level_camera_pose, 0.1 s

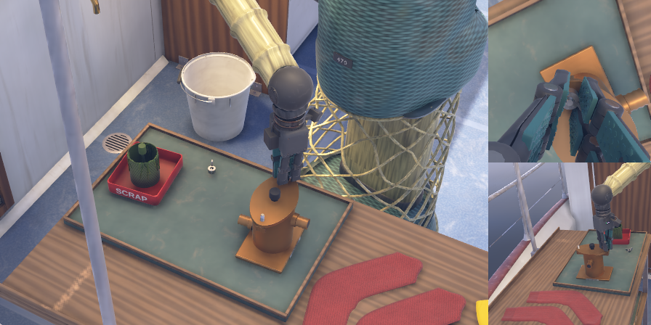R 105 1247 1207, 1 100 -1, 37 -1 -93, 13. Camera 2259, 1 71 70, 100 -1 0
R526812552501600499537499407013

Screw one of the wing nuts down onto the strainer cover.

R527812552501600499490499401000
